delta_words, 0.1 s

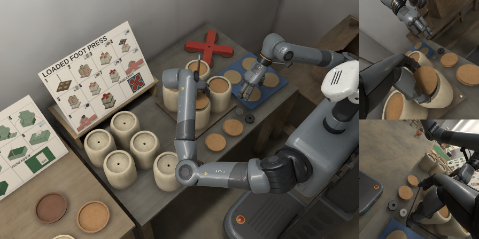R 313 1203 908, 0 100 0, -73 0 -68, 95, tips 17 -9 123, 29 102 125, 6 103 124, -13 40 66. L 76 1208 870, 2 100 0, -80 1 -59, 78, tips 17 0 124, 28 -96 125, 6 -93 125, -13 -42 57. Base. Camera 1399, 0 84 53, 100 0 0

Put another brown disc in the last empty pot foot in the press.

R right 0 close 1t500500500i500501500m500500500r500500500 L down 10 tipaway 0 close 15t501486501i499508501m500505500r500501500 B500500500
